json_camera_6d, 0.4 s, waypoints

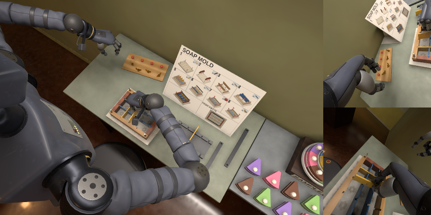R -122 6 1020, -1 37 93, -80 -56 22, 0, tips 15 36 124, 24 50 126, 7 52 125, -11 43 56, -22 42 51. L -246 -267 1026, 0 37 93, -98 18 -8, 37, tips 15 -21 125, 23 -72 126, 6 -73 125, -10 -40 66, -21 -39 60. Base. Camera 1054, 1 -38 -93
{"right": {"position": [-0.122, 0.006, 1.020], "rotation": [-0.601, 0.739, -0.304, -0.799, -0.561, 0.216], "gripper": 0.000, "thumb": [0.015, 0.036, 0.124], "index": [0.024, 0.050, 0.126], "middle": [0.007, 0.052, 0.125], "ring": [-0.011, 0.043, 0.056], "little": [-0.022, 0.042, 0.051]}, "left": {"position": [-0.246, -0.267, 1.026], "rotation": [0.199, 0.909, -0.366, -0.980, 0.183, -0.078], "gripper": 0.037, "thumb": [0.015, -0.021, 0.125], "index": [0.023, -0.072, 0.126], "middle": [0.006, -0.073, 0.125], "ring": [-0.010, -0.040, 0.066], "little": [-0.021, -0.039, 0.060]}, "base": [0.000, 0.000, 0.000]}

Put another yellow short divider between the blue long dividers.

{"right": {"position": [-0.123, 0.006, 1.023], "rotation": [-0.663, 0.690, -0.290, -0.748, -0.625, 0.224], "gripper": 0.000, "thumb": [0.017, 0.047, 0.121], "index": [0.022, 0.044, 0.123], "middle": [0.006, 0.048, 0.122], "ring": [-0.011, 0.043, 0.055], "little": [-0.021, 0.041, 0.052]}, "left": {"position": [-0.246, -0.267, 1.026], "rotation": [0.199, 0.909, -0.366, -0.980, 0.183, -0.078], "gripper": 0.036, "thumb": [0.015, -0.021, 0.125], "index": [0.023, -0.072, 0.126], "middle": [0.006, -0.073, 0.125], "ring": [-0.010, -0.040, 0.066], "little": [-0.022, -0.039, 0.059]}, "base": [0.000, 0.000, 0.000]}
